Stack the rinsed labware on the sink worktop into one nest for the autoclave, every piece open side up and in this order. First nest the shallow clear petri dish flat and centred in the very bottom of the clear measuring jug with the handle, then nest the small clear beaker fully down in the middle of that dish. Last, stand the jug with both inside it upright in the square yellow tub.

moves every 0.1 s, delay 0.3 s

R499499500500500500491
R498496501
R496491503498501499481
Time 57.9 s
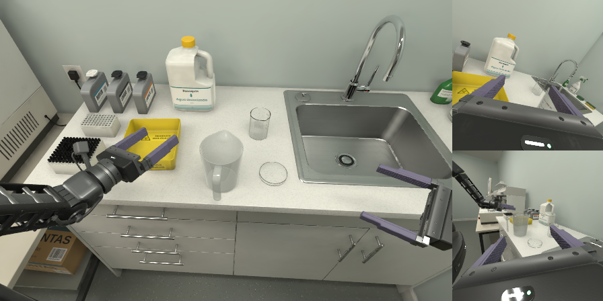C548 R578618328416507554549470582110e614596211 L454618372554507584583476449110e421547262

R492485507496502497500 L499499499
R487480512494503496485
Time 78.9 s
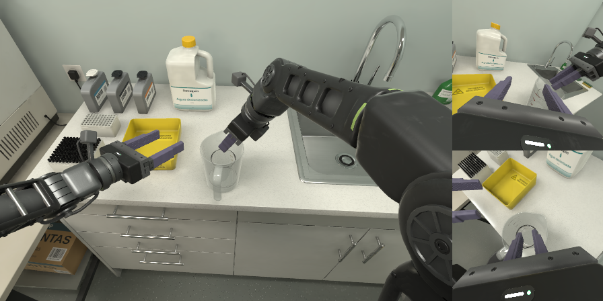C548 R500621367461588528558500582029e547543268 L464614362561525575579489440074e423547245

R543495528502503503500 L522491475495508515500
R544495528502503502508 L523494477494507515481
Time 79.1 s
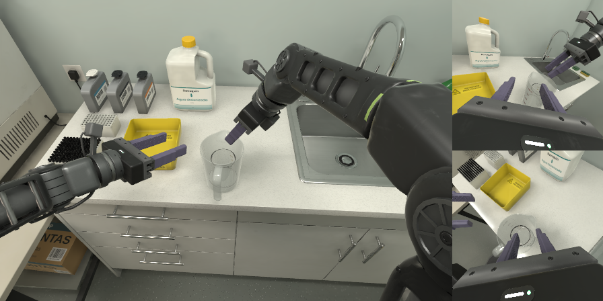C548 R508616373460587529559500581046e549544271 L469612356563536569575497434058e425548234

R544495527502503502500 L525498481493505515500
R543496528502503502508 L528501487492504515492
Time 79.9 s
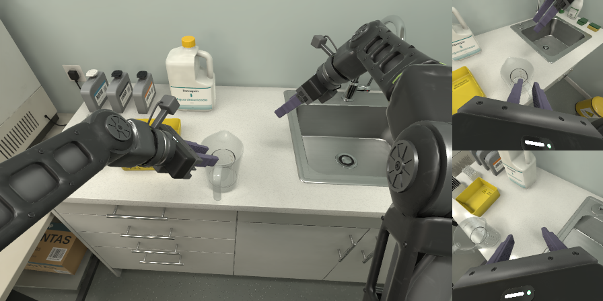C548 R543613396457583536565500576070e555551287 L491612347547573550565510425025e439545230

R505498502 L514506507496498503500
R504498502 L513505507496498503500
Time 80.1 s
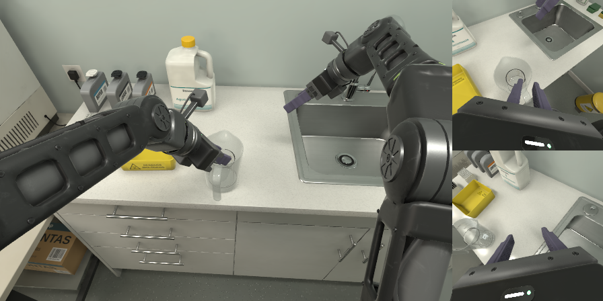C548 R550613400457582537566501575070e557555293 L499617351539581544566509425025e441542244

R503499502 L511504508497499503500e506499521
L510504506498499502500e514498513
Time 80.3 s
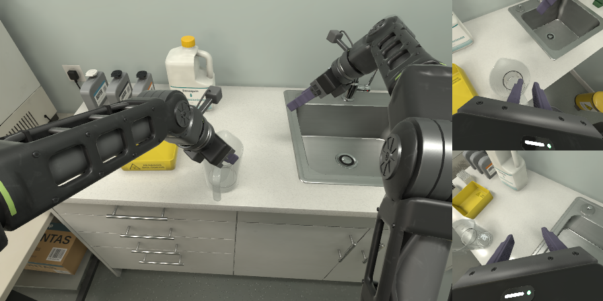C548 R551612401457582538566501575070e557556294 L502618353537583543567509426025e441542247

L507503502498499501500e510499508
Le503500504
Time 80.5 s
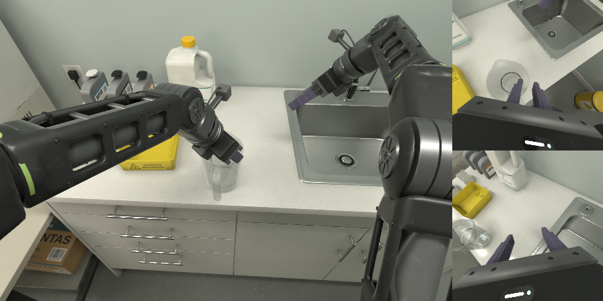C548 R552612402457582538566500575070e558557295 L505619355533585540568508427025e442541256

hold
hold
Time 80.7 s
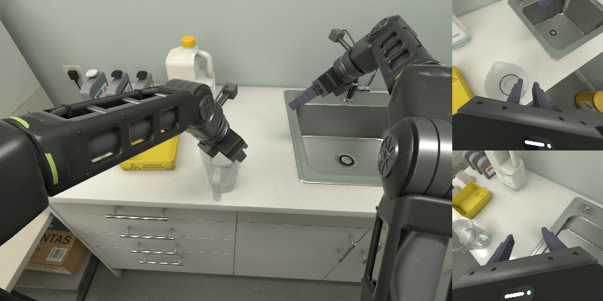C548 R552612402457582538566500575070e557557295 L506620356532586539568508427025e444541258

hold
hold
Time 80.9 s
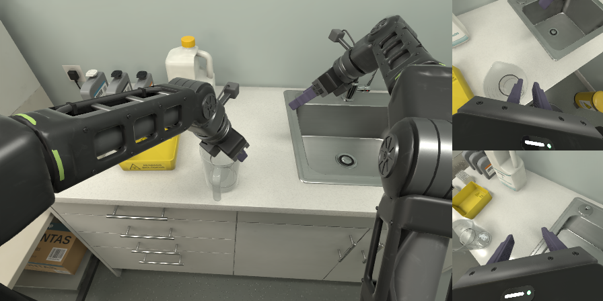C548 R552612402457582538566500575070e558557295 L507620356532586539568508427025e444541258

L499499498
L499499497
hold
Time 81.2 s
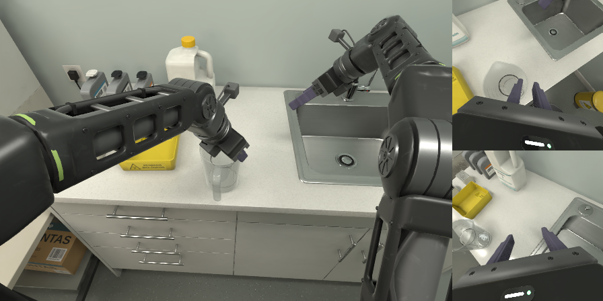C548 R552612402457582538566500575070e558557295 L507620356532586539568508427025e444541258

hold
R499499499
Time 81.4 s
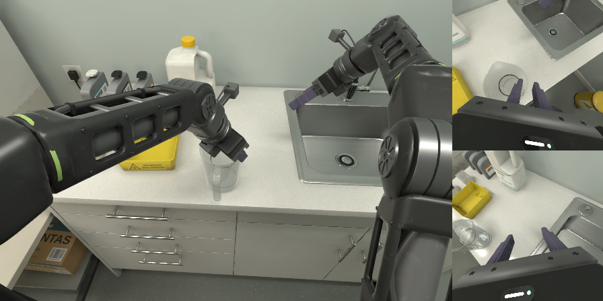C548 R552612402457582538566500575070e558557295 L507620356532586539568508427025e444541258

hold
L499501499
L499503500
L500508500e511499499
